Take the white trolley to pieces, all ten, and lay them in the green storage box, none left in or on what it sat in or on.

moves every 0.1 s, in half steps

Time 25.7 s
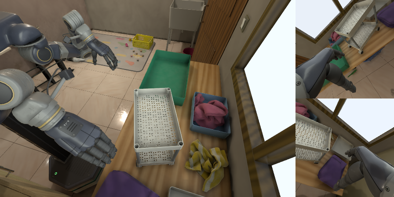C550 R462597290500600500593500464096t515488623i521606624m504606625r487607622l472604602e388582249 L442613406500600500407500536096t515512623i521394624m504394625r487393622l472396602e394621460

R496498498 L496498498
B502503502
B508511507
B515521514
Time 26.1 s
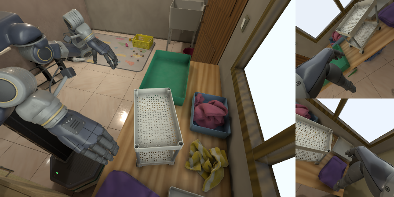C550 R465597293500600500594500466096t515488623i521606624m504606625r487607622l472604602e391582251 L443613409500600500406500534096t515512623i521394624m504394625r487393622l472396602e396621462

B522531520
B528539525
B533545529
B535549532
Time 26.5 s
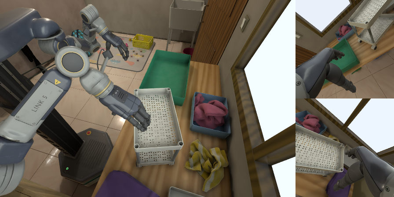C550 R490598317500600500596500474096t515488623i521606624m504606625r487607622l472604602e415582267 L458614431500600500404500526096t515512623i521394624m504394625r487393622l472396602e404621478

R496498500 B535551533
B534549532
L493498501 B532546530
B528540527
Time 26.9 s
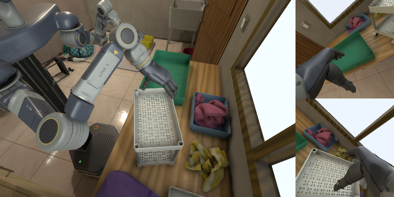C550 R514597349500600500599500483096t515488623i521606624m504606625r487607622l472604602e445582291 L471614459500600500401500517096t515512623i521394624m504394625r487393622l472396602e413621500

B523533522
B517523515
B510513508
hold
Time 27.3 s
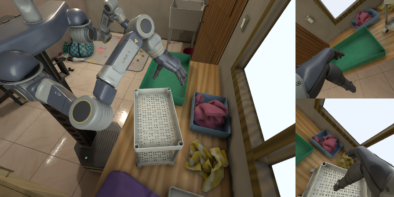C550 R524598362499600500599501487096t515488623i521606624m504606625r487607622l472604602e459582304 L476614471500600500401500513096t515512623i521394624m504394625r487393622l472396602e417621511

hold
hold
hold
hold
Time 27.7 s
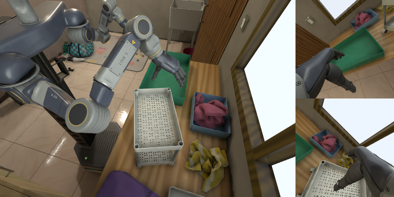C550 R522597360500600500599500487096t515488623i521606624m504606625r487607622l472604602e459582304 L475613469500600500401500513096t515512623i521394624m504394625r487393622l472396602e417621511

hold
hold
hold
hold
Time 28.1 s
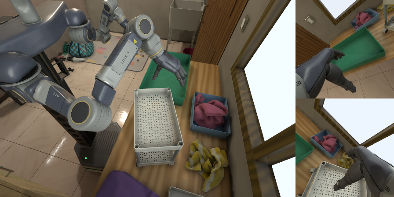C550 R523597361500600500599500487096t515488623i521606624m504606625r487607622l472604602e459582305 L476614470500600500401500513096t515512623i521394624m504394625r487393622l472396602e417621511

hold
R498502499 L498502499
R500514500e501514503 L498514499e503514499
R498530499e501532503 L498528499e504530502
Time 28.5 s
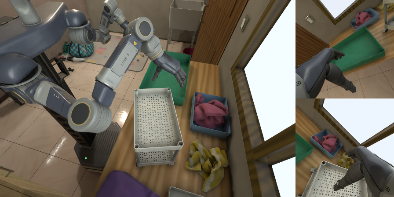C550 R523600361500600500599500487096t515488623i521606624m504606625r487607622l472604602e459583305 L476616470500600500401500513096t515512623i521394624m504394625r487393622l472396602e417623511

R496542498e500544500 L498542499e502542501
R496548498e500548500 L498548499e499550497
R496550498e500550500 L497550496e495552496
R496544498e500544500 L497544496e499544497
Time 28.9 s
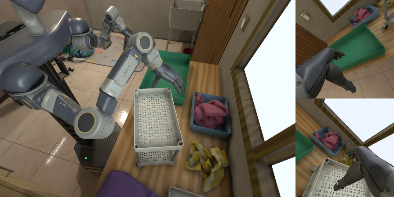C550 R523611361500600500599500487096t515488623i521606624m504606625r487607622l472604602e459593304 L476627470500600500401500513096t515512623i521394624m504394625r487393622l472396602e416634510

R496534498e500538500 L496534498e504536502
R498522499e501530503 L496522498e510524507
R498508499
hold
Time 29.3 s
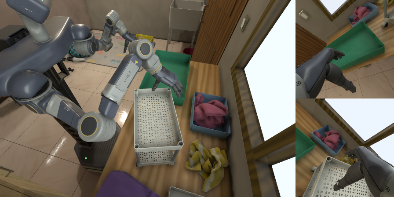C550 R523615361500600500599500487096t515488623i521606624m504606625r487607622l472604602e460599305 L476631470500600500401500513096t515512623i521394624m504394625r487393622l472396602e417639511

hold
L496500498
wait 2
Lr500504501
Li501500500m501500500r500524499l501512505
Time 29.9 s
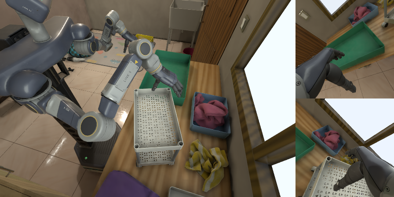C550 R523615361500600500599500487096t515488623i521606624m504606625r487607622l472604602e460599305 L476631470500600500401500513096t515512623i521394624m504394625r487394622l472396602e417639511

Li502500500m502500500r501558481l504543504
Lr502560455l507563481
Li502500500r503539449l506551456
Ll503523456
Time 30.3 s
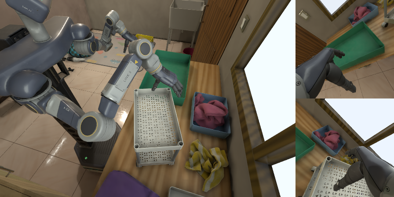C550 R523615361500600500599500487096t515488623i521606624m504606625r487607622l472604602e460599305 L476631470500600500401500513096t515512623i523394624m506394625r489459582l478459587e417639511

hold
Ll500500494
Lr500500497l500499497
Rr500497501 Ll501500498
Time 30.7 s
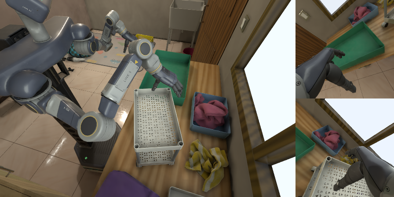C550 R523615361500600500599500487096t515488623i521606624m504606625r487607622l472604602e460599305 L476631470500600500401500513096t515512623i524395624m506394625r490460568l478461561e417639511

Ri501500500m501500500r500476499l501488505 Ll500499498
Ri502500500m502500500r501442481l504457504
Rr502440455l507437481
Ri502500500r503461449l506449456
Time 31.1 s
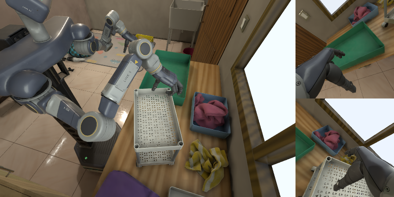C550 R523615361500600500599500487096t515488623i523605624m506606625r489544592l477549597e460599305 L476631470500600500401500513096t515512623i524395624m506394625r490460567l478461560e417639511

Rl503477456
hold
Rl500500494
R497500496r500500496l500501497
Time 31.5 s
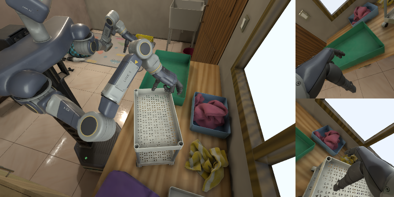C550 R523615361500600500599500487096t515488623i524605624m506606625r490540569l479538562e460599305 L476631470500600500401500513096t515512623i524395624m506394625r490460567l478461560e417639511

R497500488501500503500l501500498
R497504470506502507500r500500498l500501498
R496506447513506515500e483502470
R493506426519506520500e472496456
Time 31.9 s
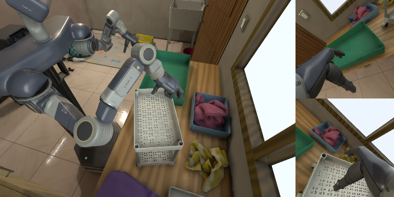C550 R522616353491599507598510484096t515488623i524605624m506606625r490540566l478539560e457600301 L476631470500600500401500513096t515512623i524395624m506394625r490460567l478461560e417639511

R489504406525506523500e462502444
R484498390534508523500e454506438
R477490381541508522500e441506432
R469480374548508516500e432508432
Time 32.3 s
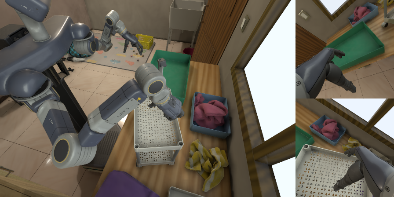C550 R518615330477591534594530485096t515488623i524605624m506606625r490540566l478539560e447601287 L476631470500600500401500513096t515512623i524395624m506394625r490460567l478461560e417639511

R460466370552508507500e424512435
R453452367555510500500e416510440
R446440366555510491500e417504447
R438432369551510480500e413506454
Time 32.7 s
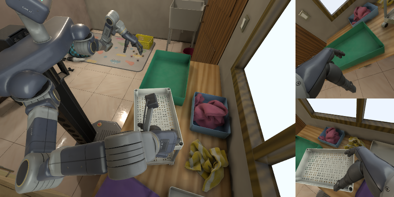C550 R507603302484570570595531491096t515488623i524605624m506606625r490540566l478539560e428603274 L476631469500600500401500513096t515512623i524395624m506394625r490460567l478461560e418639511

R433432375548510474500e413508463
R430434387540510472500e426508474
R434440402533510472500e438506482
R442450422525510474500e446506488
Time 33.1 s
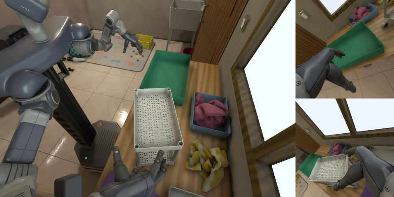C550 R493588278503548587599512489096t515488623i524605624m506606625r490540566l478539560e411604267 L476631469500600500401500513096t515512623i524395624m506394625r490460567l478461560e417639511

R452460442517508479500e460502492
R467474467510504487500e475502497
R485490489504502495500
R496498498
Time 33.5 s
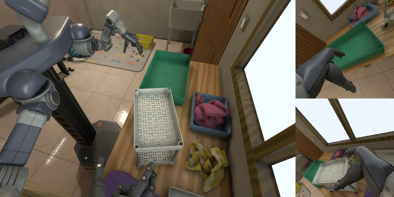C550 R488584272510542590599505487096t515488623i524605624m506606625r490540566l478539560e404605266 L476631469500600500401500513096t515512623i524395624m506394625r490460567l478461560e417639511

hold
R498498504
hold
L497500501
L497504501499500502500
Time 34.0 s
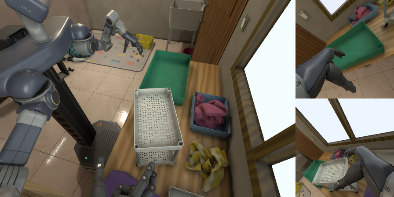C550 R488583272510542590599505487096t515488623i524605624m506606625r490540566l478539560e404605266 L476631469500600500401500513096t515512623i524395624m506394625r490460567l478461560e417639511

L496510503498498504500
L495514502497496505500
L493520501495496506500
L491526500493494510500
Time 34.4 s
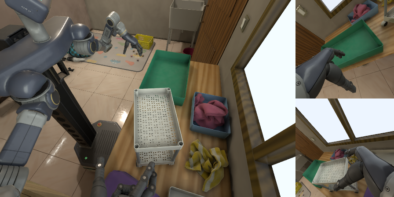C550 R488584272510542590599505487096t515488623i524605624m506606625r490540566l478539560e404605266 L475634469496600498401496511096t515512623i524395624m506394625r490460567l478461560e416641510

L489532499494492513500e485510495
L487536498493492514500e479512497
L486542498490492515500e477518491
L485546495490492517500e479522488
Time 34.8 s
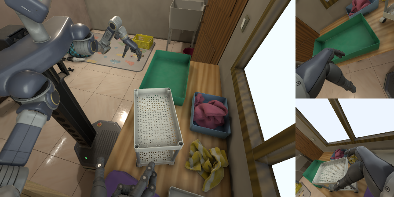C550 R488584272510542590599505487096t515488623i524605624m506606625r490540566l478539560e404605266 L472643468485598491401486506096t515512623i524395624m506394625r490460567l478461560e412644509

L482550491490490517500e477522487
L477554487489488519500e476524486
L475556484487488523500e475526482
L472558480484490524500e475526479
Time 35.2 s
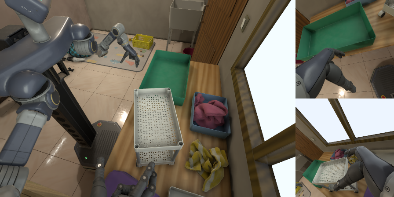C550 R488583272510542590599505487096t515488623i524605624m506606625r490540566l478539560e404605266 L467654465471594481404470499096t515512623i524395624m506394625r490460567l478461560e406650505

L470560475484490524500e474528476
L467560467486488524500e474530475
L465558461485488526500e474530470
L462558453484490525500e473530467
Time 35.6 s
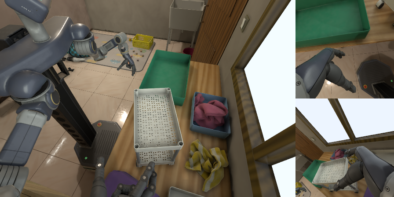C550 R488583272510542590599505487096t515488623i524605624m506606625r490540566l478539560e404605266 L460668457456583467412452496096t515512623i524395624m506394625r490460567l478461560e400657499

L461556448484490525500e474532466
L459550441481492526500e477532460
L458544434481494526500e480530457
L458540425482494525500
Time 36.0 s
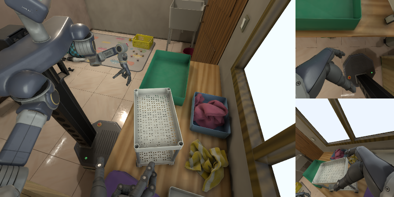C550 R488583272510542590599505487096t515488623i524605624m506606625r490540566l478539560e404605266 L450679443443567453424435499096t515512623i524395624m506394625r490460567l478461560e394664490

L461534419482494525500
L461524415483496523500e490530451
L462516411483500523500e494530446
L465508406482502520500e498530444
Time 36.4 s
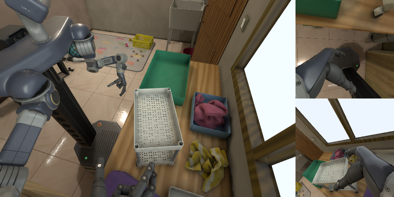C550 R488584272510542590599505487096t515488623i524605624m506606625r490540566l478539560e404605266 L441684424433548443438422507096t515512623i524395624m506394625r490460567l478461560e391670479

L468500405482502518500e502528441
L470490404484502515500e506526441
L473482403483504512500e510524441
L474474406485506508500e518522440
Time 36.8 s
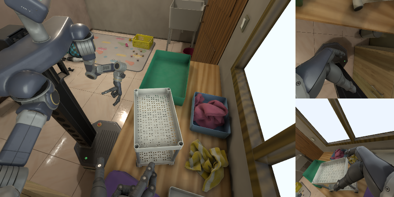C550 R488584272510542590599505487096t515488623i524605624m506606625r490540566l478539560e404605266 L434682401427532440448417519096t515512623i524395624m506394625r490460567l478461560e393676466

L479466410486506507500e522520440
L481460414488508503500e528516440
L481458418488508501500e534514443
L483456423492508498500e539510446
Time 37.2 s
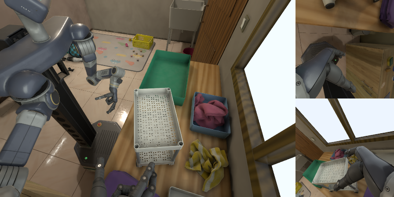C550 R488584272510542590599505487096t515488623i524605624m506606625r490540566l478539560e404605266 L430673381423524441452417530096t515512623i524395624m506394625r490460567l478461560e398680453

L486452431494508495500
L486452436495508491500
L487454443496508489500e551502458
L488456450497506488500e557498465
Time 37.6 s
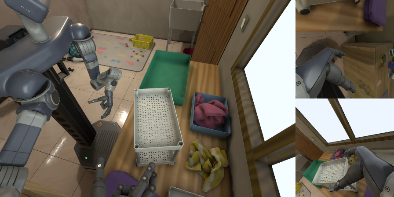C550 R488584272510542590599505487096t515488623i524605624m506606625r490540566l478539560e404605266 L427663367420526446450421536096t515512623i524395624m506394625r490460567l478461560e409680442

L492460456499504484500e560494467
R498498504 L489466462502504481500e561490469
L493472468503504479500e563486475
L495478473506502478500e566484478
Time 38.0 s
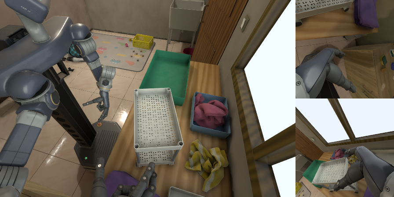C550 R488584272510542590599505487096t515488623i524605624m506606625r490540566l478539560e404605266 L426656358423538449440429536096t515512623i524395624m506394625r490460567l478461560e423678435

L499484479506500478500e566480483
L501490485507500477500e563478488
L503496488509500476500e563474492
L508500493509498476500e562470496
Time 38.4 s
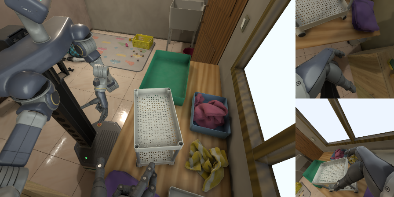C550 R488584272510542590599505487096t515488623i524605624m506606625r490540566l478539560e404605266 L427654353432554451428438532096t515512623i524395624m506394625r490460567l478461560e437674432

L512506497509496476500e559470502
L513512502512496475500e557468505
L517516506512494475500e555466506
L520518509511494477500e551466509
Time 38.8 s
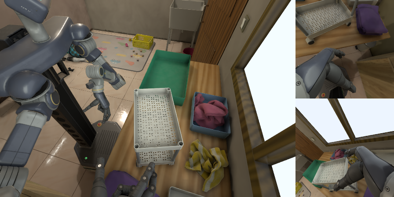C550 R488584272510542590599505487096t515488623i524605624m506606625r490540566l478539560e404605266 L431657353446570455416451524096t515512623i524395624m506394625r490460567l478461560e449667433

L521520512513494477500e549464512
L524520514513492477500e545462513
L527522517512492479500e540466514
L528524520512494479500e537468515
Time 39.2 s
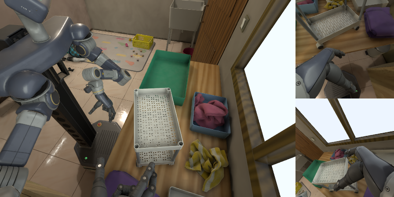C550 R488584272510542590599505487096t515488623i524605624m506606625r490540566l478539560e404605266 L437663356461582459408464515096t515512623i524395624m506394625r490460567l478461560e459659436

L528522520511494481500e534466516
L527520522510494483500e530468516
L526520524510494483500e526470515
L526520524510494483500e524472514
